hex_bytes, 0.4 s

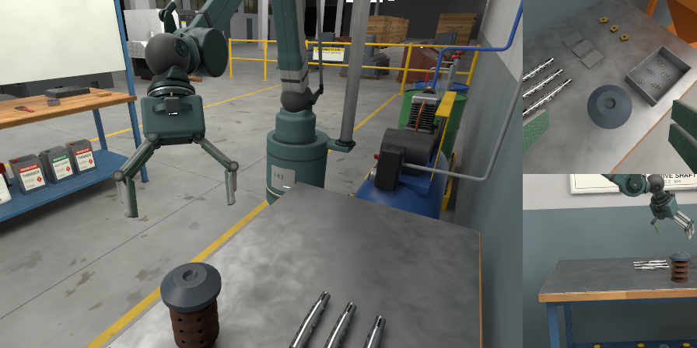R -141 303 476, 14 83 -55, -97 -1 -25, 164. Camera 558, 0 43 90, 100 0 0

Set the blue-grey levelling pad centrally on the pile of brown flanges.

7F68037E38037FF80C004
